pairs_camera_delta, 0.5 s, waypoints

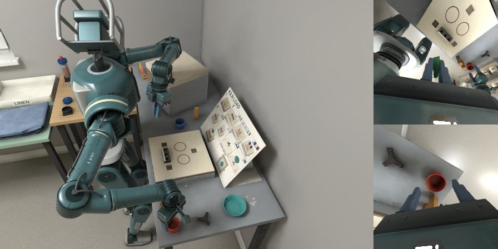R -54 375 1005, 1 73 69, -60 55 -58, 78. L -130 -48 1111, -15 80 59, 67 51 -53, 14. Base. Camera 1038, 0 -73 -69

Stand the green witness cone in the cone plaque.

L: position x=+28 y=+154 z=+80 rotation rx=-0.3 ry=+0.3 rz=-0.3 grip=-4 | base forward=+0 left=+0 turn_left=+0.0
